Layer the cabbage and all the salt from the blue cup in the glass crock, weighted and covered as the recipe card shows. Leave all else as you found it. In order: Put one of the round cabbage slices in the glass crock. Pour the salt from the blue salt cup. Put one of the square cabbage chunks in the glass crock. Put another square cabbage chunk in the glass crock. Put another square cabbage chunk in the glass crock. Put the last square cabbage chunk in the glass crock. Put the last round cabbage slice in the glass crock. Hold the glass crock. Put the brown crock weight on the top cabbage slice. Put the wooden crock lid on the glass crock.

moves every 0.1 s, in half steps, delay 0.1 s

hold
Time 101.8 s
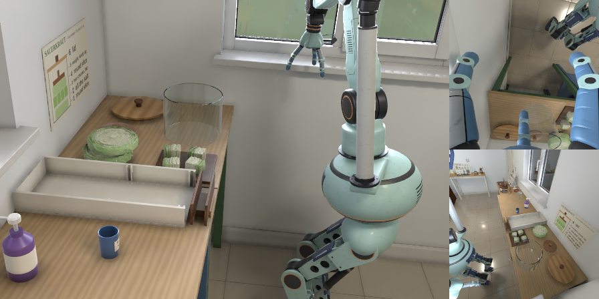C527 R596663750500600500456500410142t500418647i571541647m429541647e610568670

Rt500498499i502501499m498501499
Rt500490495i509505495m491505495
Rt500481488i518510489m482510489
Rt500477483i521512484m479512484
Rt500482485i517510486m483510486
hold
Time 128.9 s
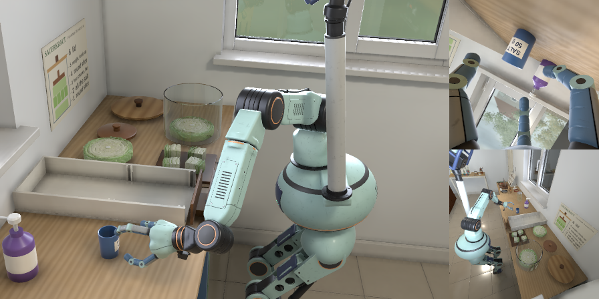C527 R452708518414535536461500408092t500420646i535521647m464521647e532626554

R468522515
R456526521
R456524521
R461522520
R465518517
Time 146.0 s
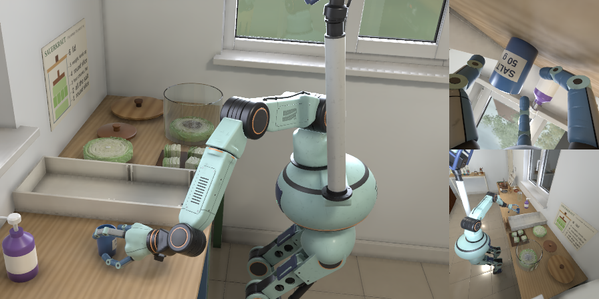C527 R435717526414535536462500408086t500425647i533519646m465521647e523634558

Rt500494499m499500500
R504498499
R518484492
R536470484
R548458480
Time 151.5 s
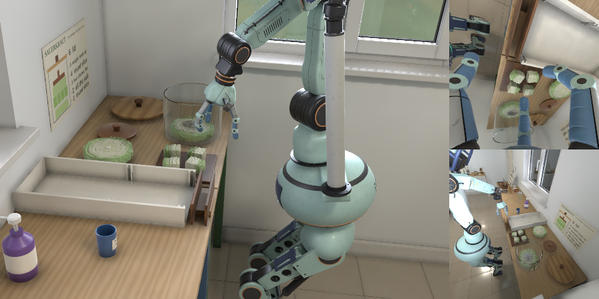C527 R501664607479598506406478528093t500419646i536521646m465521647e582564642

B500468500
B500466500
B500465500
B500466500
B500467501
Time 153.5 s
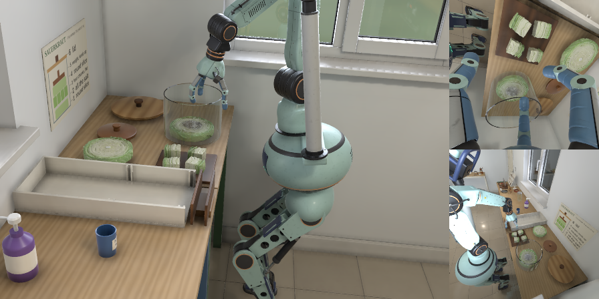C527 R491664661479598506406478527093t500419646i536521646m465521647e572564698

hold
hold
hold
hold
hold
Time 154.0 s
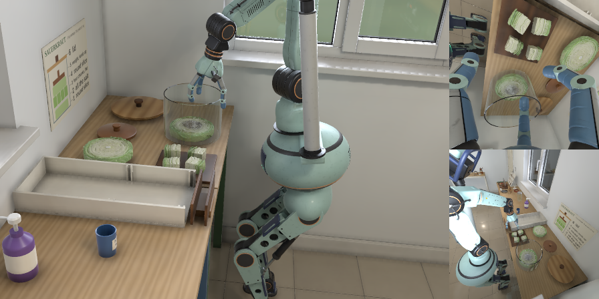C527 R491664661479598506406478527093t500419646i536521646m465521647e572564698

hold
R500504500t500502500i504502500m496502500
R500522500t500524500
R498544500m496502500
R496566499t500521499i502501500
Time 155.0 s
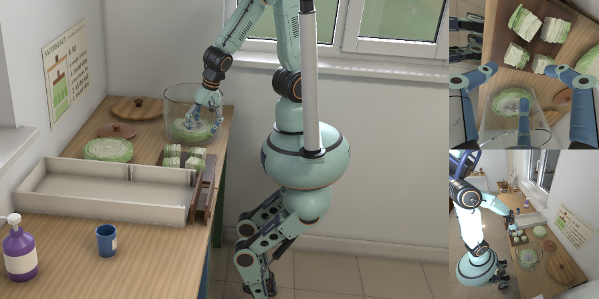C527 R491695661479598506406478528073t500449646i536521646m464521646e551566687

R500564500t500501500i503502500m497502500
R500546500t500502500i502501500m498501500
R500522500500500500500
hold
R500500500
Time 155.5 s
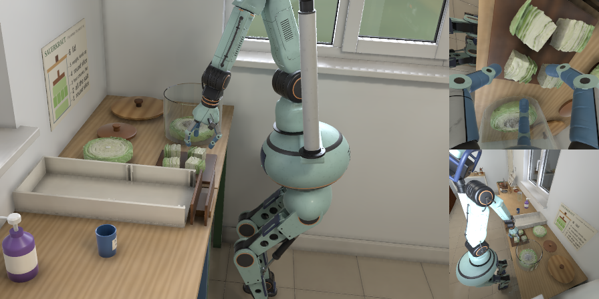C527 R491706661479598506406478528076t500453646i540523646m460523646e541570682

Rt500501500
R500502500
R498516502
R495534503
R496542501
R498542500
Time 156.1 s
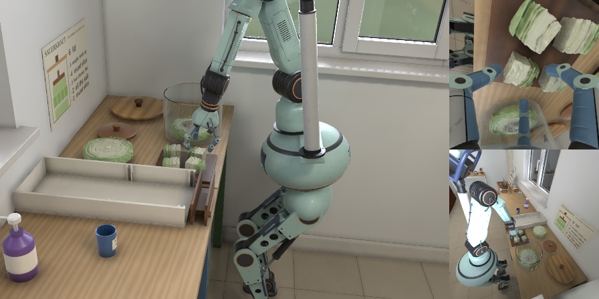C527 R490711662479598506406479528076t500454646i540523646m460523646e537571680

R500540500
R500538500
R500522500
R500506500
hold
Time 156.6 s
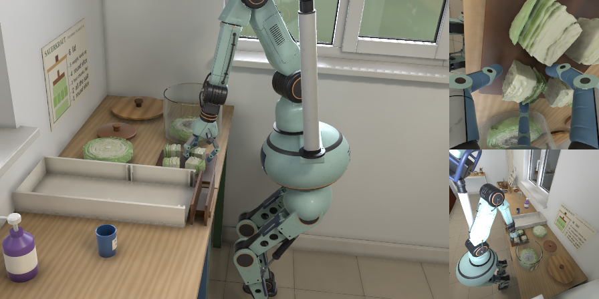C527 R490720662480598506406479527076t500454646i540523646m460523646e527576676

hold
Rt500506500i495497500m505497500
Rt500512500i490494500m510494500
Rt500512500i490494500m510494500
Rt500512500i490494500m510494500
Rt500512500i490495500m498502500
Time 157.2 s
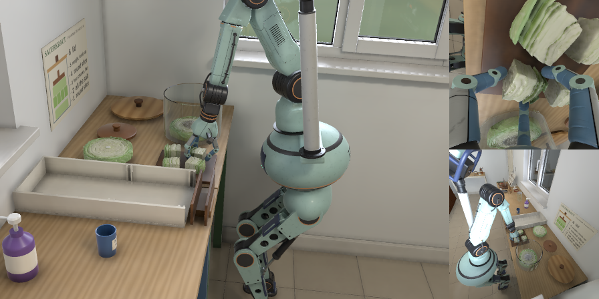C527 R490720662479598506406478528058t500464647i532518646m467518647e528576676

Rt500502499i496498499m504498499
Rt500505497i490495496m513493496
Rt500508496i486492494m523487492
R500496500t500510496i485494494
R500472500i484496495m519491493
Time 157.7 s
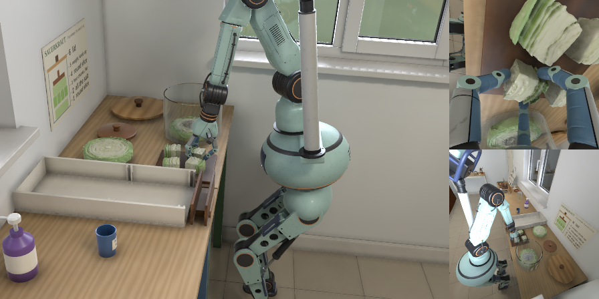C527 R490720662479598506406479527050t500469646i530514646m469517646e528576676

R501444504500504500500
R501424513500522500500
R501410521500540500500i484497495
R503408525500552500500
R502414529500558498500
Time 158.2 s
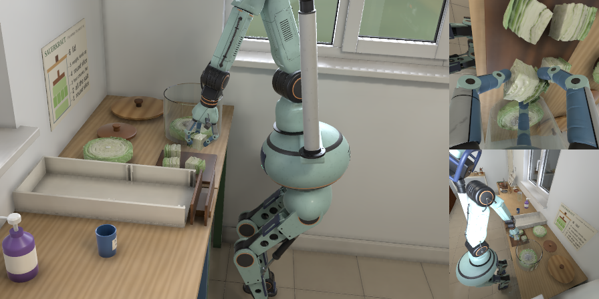C527 R490704664480598509412478542050t500469645i529515646m469517646e543569683

R501418533500560498500
R499422539500562500500i483497495
R498432545502562500500
R499444551502560498500
R499454561502562498500
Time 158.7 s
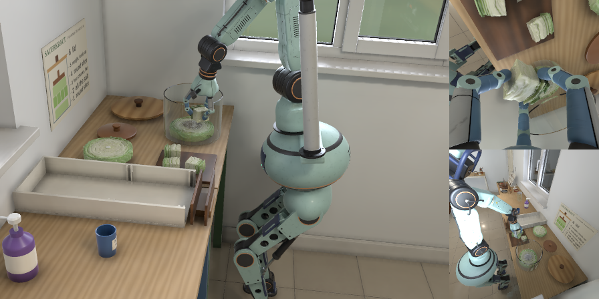C527 R491682674488598518448479583050t500470645i529516646m468517646e559565691

R499464569502562500500
R499474578502562500500
R500484584502562500500
R501494586502560500500t500508498i483498495m519492494
R500500590502560498500
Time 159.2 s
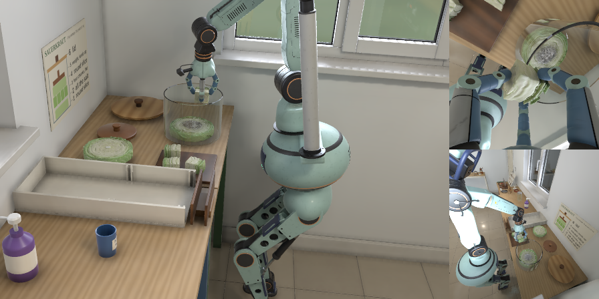C527 R491673696502598521508479597050t500470645i528516646m468517646e563564691

R500504592502560498500
R500506592502560500500
R502510591502560500500
R500512590502558498500
R500514574504548499500
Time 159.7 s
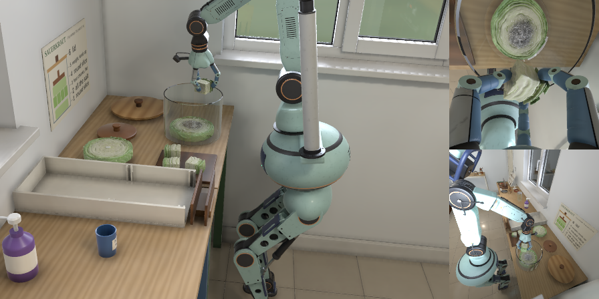C527 R492675721513598516560480577050t500470645i528517646m468517647e553566692

R500514555504536499500
R502506529502518500500t500506498m520493493
R502502511502506500500
hold
hold
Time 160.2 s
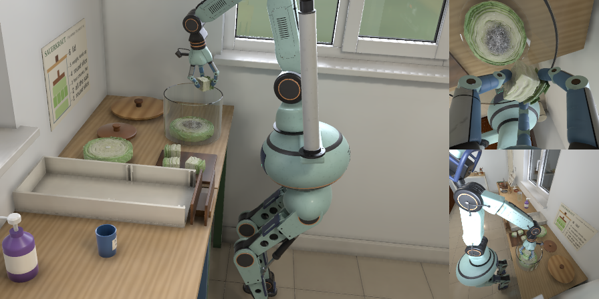C527 R492677731517598513576478562050t500470645i528517646m468517647e549567694

R498526500
R498556500
R498580502m521493493
R498592502
R498590500t499505498
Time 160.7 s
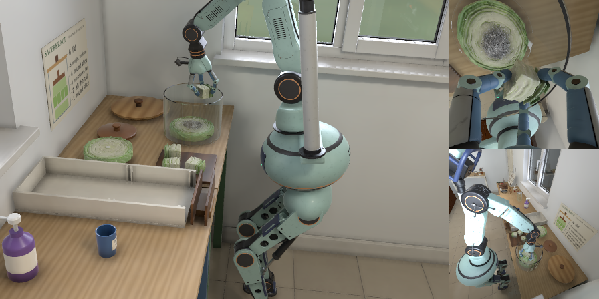C527 R492690731517598514576478562050t500470645i528517646m468518646e538571698

R498582500
R500562500
R500544500
R500536500t499505499
R500530500t499505499m521493493
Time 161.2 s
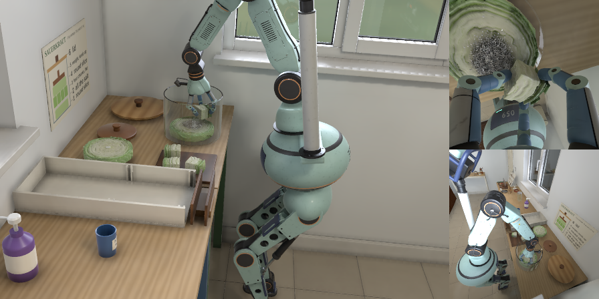C527 R491708731517598514575478562050t500470645i528517646m468518646e528576702

R500516500t499505499
R500504500
Rm521494493
hold
Rt499505499
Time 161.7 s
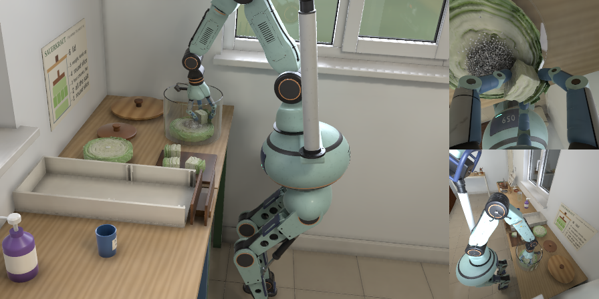C527 R491712731517598514576478562050t500470646i528517646m468518646e525578703

Rt499504499
hold
Rt499504498
Rt500502499i491499497m511497497
Rt500500501i499500500m501500500
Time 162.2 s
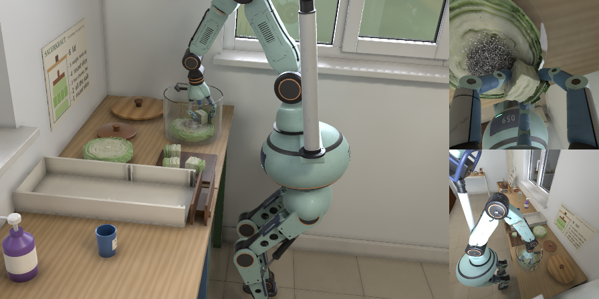C527 R491712731517598514576478562050t500470645i528517646m468518646e525578703

Rt500498500i502501500m498501500
Rt500496500i503502500m497502500
Rt500487500i509505500m492505500
Rt500485501i512507500m489506500
Ri508505500m494504500
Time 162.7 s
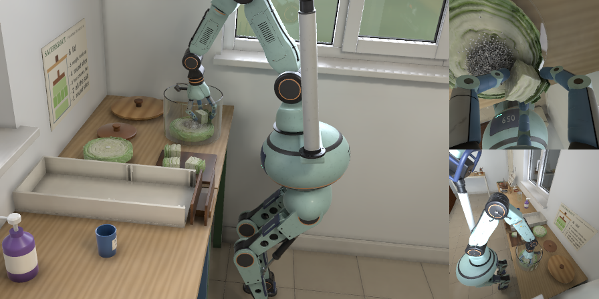C527 R491712731517598514576478562065t500462646i535520646m463522647e525578703

Rm499501500
hold
hold
R500486500
R502460500
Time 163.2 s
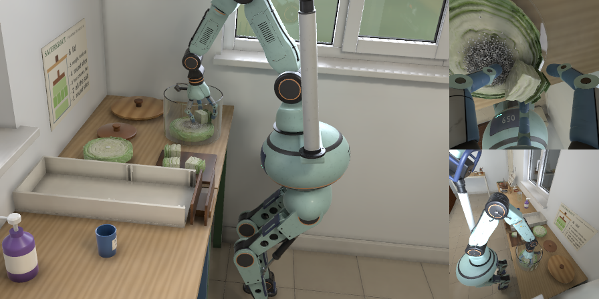C527 R491712731517598514576478562078t500453647i541524646m459524647e525578703

R502430500
R500410498
R500396490500492500500
R501394476500478500500
R502410455500462498500
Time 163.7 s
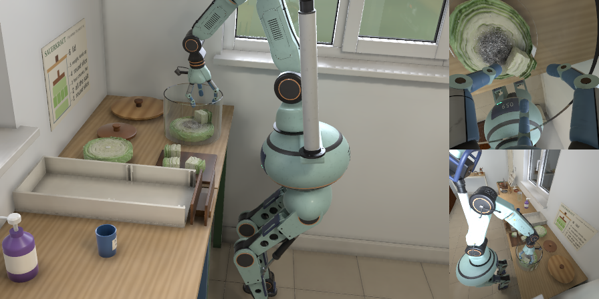C527 R491689729515598515573479565078t500453647i541524646m459524647e545568695

R501434431500448498500
R499458412498442498500
R500476402498440498500
R499488393498438498500
R500496391498438500500
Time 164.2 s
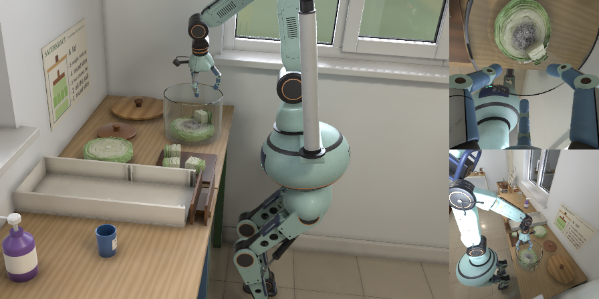C527 R491675708507597521531478592078t500453647i541524646m459524647e560565690

R500502389498438500500
R500506391498438500500
R499514393498438500500
R501524396498438500500
R500534400498438500500
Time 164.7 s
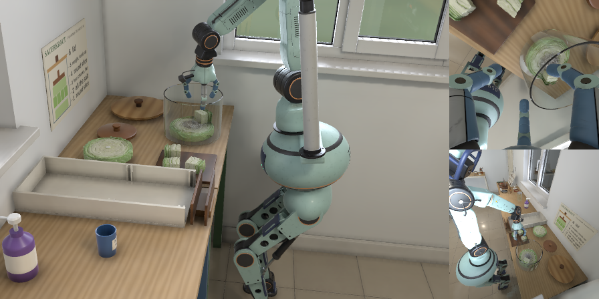C527 R491676678494597522474477594078t500453647i541524646m459524647e560565691

R499542405496438499500
R500556410496438499500
R501568414498436500500
R499576422498438500500
R498578426498442500500
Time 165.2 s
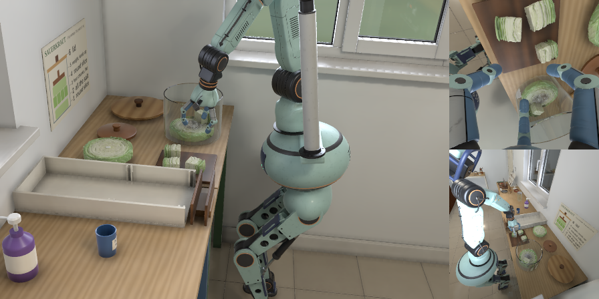C527 R491689656484597516430477567078t500453647i541524646m459524647e550567685

R501572439498452500500
R501558459498466500500
R501542478498480500500
R502518492
hold
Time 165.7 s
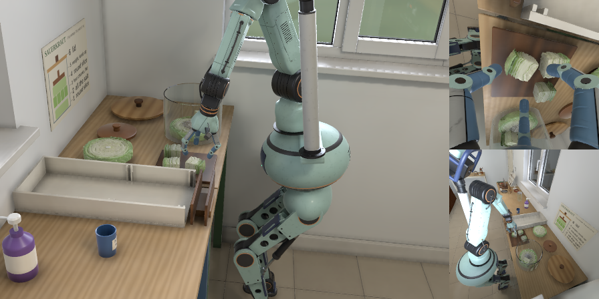C527 R490705642480598509409478536078t500453647i541524646m459524647e537572673

hold
hold
R496518501
R495536503
R496542501
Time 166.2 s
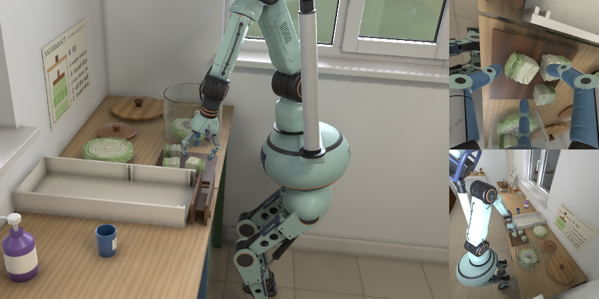C527 R490707642480598508409478536078t500453647i541524646m459524647e535573672

R498544500
R498542500
R500538500
R500522500
hold
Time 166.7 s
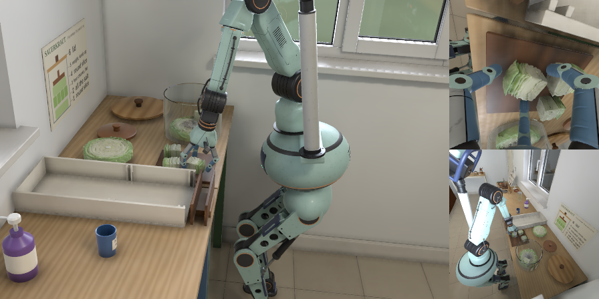C527 R490720642480598509409478536078t500453647i541524646m459524647e527579665

hold
R500500500
hold
Rt500512500i490494500m510494500
hold
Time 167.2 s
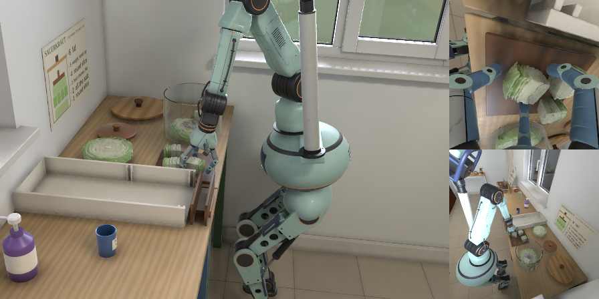C527 R490720642480598508409478536077t500453647i540524646m459524647e527579665

Rt500512500i490494500m510494500
Rt500513500i490494500m500500499
Rt500501499i493496500
Rt500504498i495497498m509495497
Rt500506497i491495496m519489495
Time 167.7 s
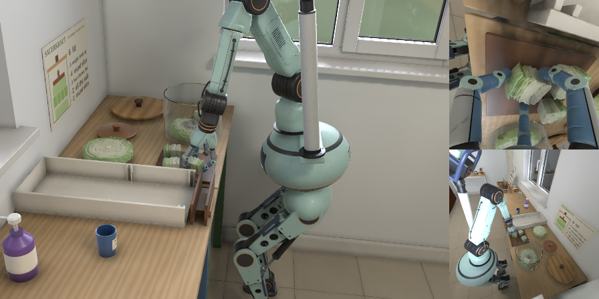C527 R490720642480598508409478536054t500467646i528516647m465520646e527579665

Rt500512496i486492494m521488494
R500486500i484493494m518490494
R500462502i484495495m516491495
R498438516500502500500
R494424538500506500500
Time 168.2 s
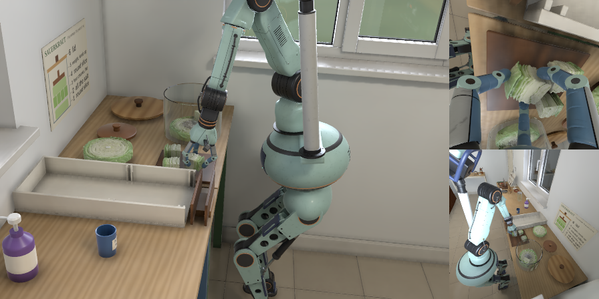C527 R489712643480598508409478536050t500469646i529514646m468518646e532575670

R489420559500512500500m517490495
R485418577500516500500
R485420585500516500500
R484420589502516498500
R484422589502518498500
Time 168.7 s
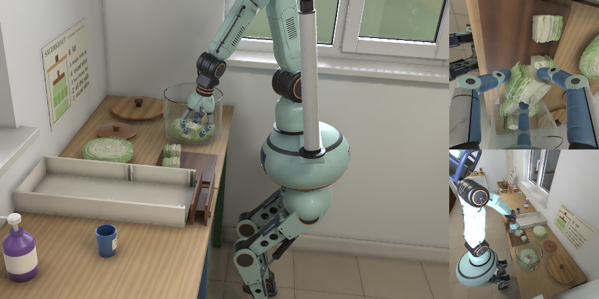C527 R486690664481598510415479548050t500469646i528515646m468518647e551566687

R482422588502518500500
R481432592502516500500
R480446598502518498500
R478466608504518499500
R477490614504518501500
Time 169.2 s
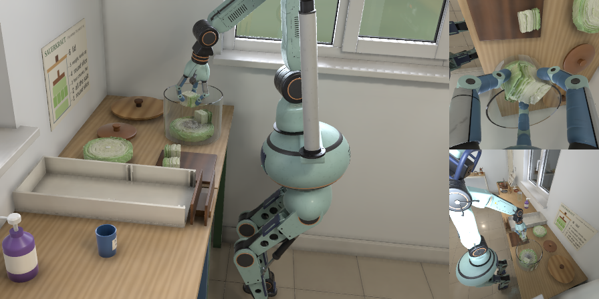C527 R481674687483598512423479560050t500469646i528515646m468518647e563564691

R475506619502518500500
R475510619502518500500i485495495m518491494
R479512614504516499500
R479510604504514499500
R481508592504514501500
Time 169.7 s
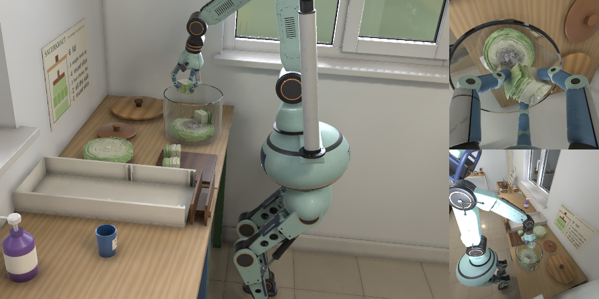C527 R474676721486598515434479572050t500469646i528515646m468518647e553566692

R486506571504510501500
R492504545502506500500
R496504520502504500500
R499502504
hold
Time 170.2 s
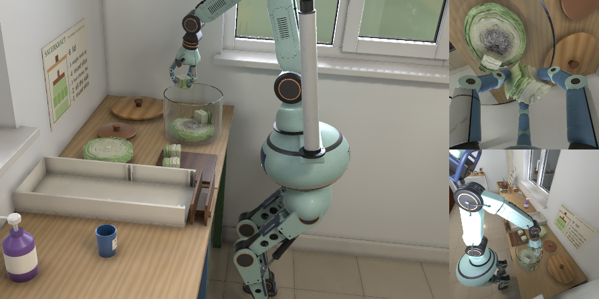C527 R472677731486598516438479576050t500469646i528515646m468518647e549567694

hold
hold
hold
hold
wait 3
R500504500
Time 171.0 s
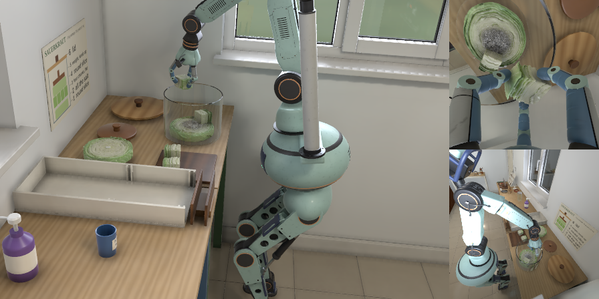C527 R472677731486598517438478575050t500469646i528515646m468518647e549567694

R500526500t501510497i485496496m519491494
R500552500
R498576500
R498592498
R500592498
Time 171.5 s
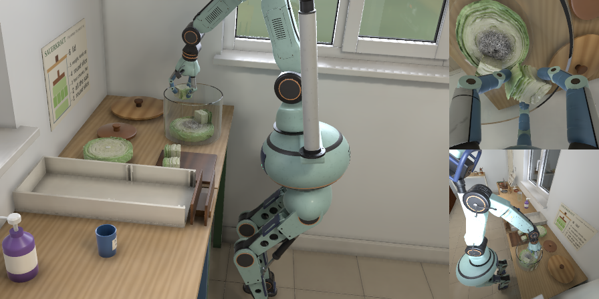C527 R472693731487598517438478575050t500470646i529515646m469519647e539570697

R500584498
R500564500
R502546500t501509497i484496495m518489493
R502534500
R500530500
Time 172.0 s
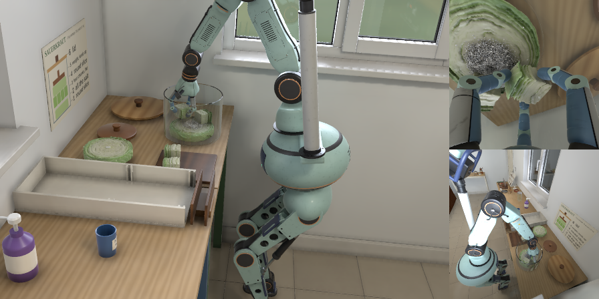C527 R473710731486598517438478576050t500469646i528515646m468518647e527576701

R500518500
R500504500
Rt500512496i484492494m520489493
hold
hold
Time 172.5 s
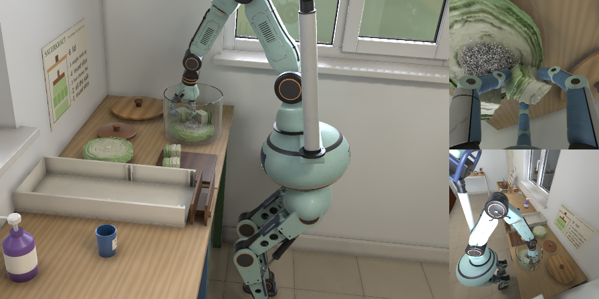C527 R473712731486598517438478576050t500470646i529515646m469518646e526578702

hold
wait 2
Rt500506498i489496497m514492496
Rt500494500i501503499m502499499
Rt500485501i510508501m492504500
Rt500484501i512509501m491505500
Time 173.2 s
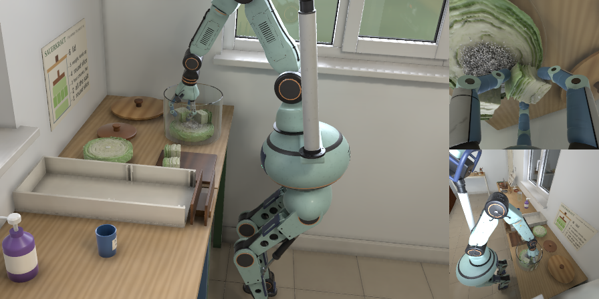C527 R473712731486598517438478576057t500464646i532517646m467519646e526578702

Ri512508500m490506500
Rt500495500i505503500m495503500
Rt500499500m499501500
R500498500
R500478500
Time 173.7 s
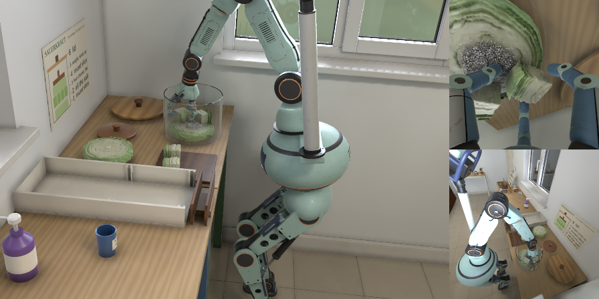C527 R473712731486598517438478576079t500453647i541524647m459524647e526578702

R500452500
R502428500
R500412498
R501406488500496500500
R500406473500488500500
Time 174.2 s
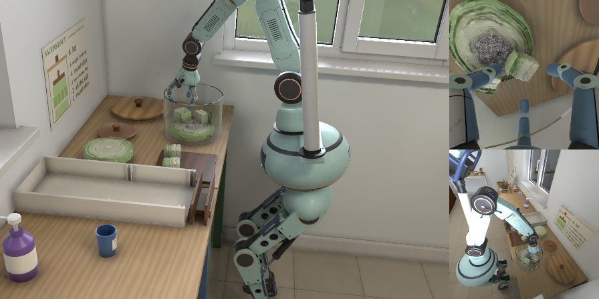C527 R472692730485597517437478575078t500453647i541524647m459524647e540570697

R496414444500478498500
R495430415500468498500
R494456398498464500500
R493474386498462500500
R492492381498462498500
